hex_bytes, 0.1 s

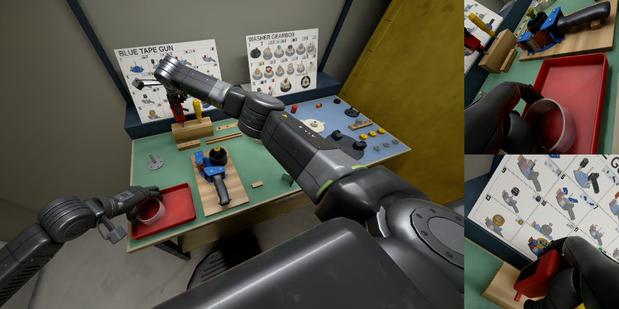R -233 411 579, 0 100 0, -33 0 95, 64, tips 15 8 125, 24 86 126, 6 87 126, -10 40 66, -21 39 60. L -281 536 192, 0 100 0, -44 0 -90, 81, tips 15 2 124, 24 -94 125, 6 -95 125, -9 -42 61, -21 -40 55. Base. Head -22 51. Camera 578, 0 78 63, 100 0 0

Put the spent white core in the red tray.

8008008008008008005588008008008008008008008008008008008008008008008008008008008008001468008008008008008008008008007FA80180D7FF80D815800800800800800
